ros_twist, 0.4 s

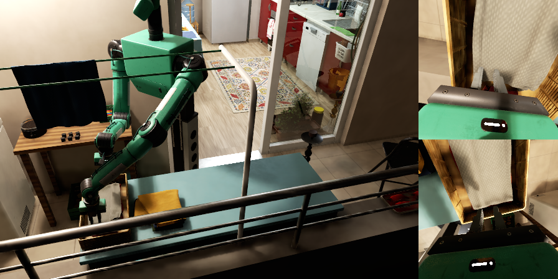R 514 -12 928, 11 -9 -99, 71 -69 14, 24. L 710 97 830, 5 -5 -100, -71 70 -7, 24. Base. Camera 1275 1076 2013, -69 -43 -58, -53 85 1

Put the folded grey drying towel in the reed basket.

right_twist: {linear: {x: 0.000, y: 0.000, z: 0.000}, angular: {x: 0.00, y: 0.00, z: 0.00}}
right_gripper: {position: 0.024}
left_twist: {linear: {x: 0.000, y: 0.000, z: -0.004}, angular: {x: 0.00, y: 0.00, z: 0.00}}
left_gripper: {position: 0.020}
cmd_vel: {linear: {x: 0.000, y: 0.000}, angular: {z: 0.000}}
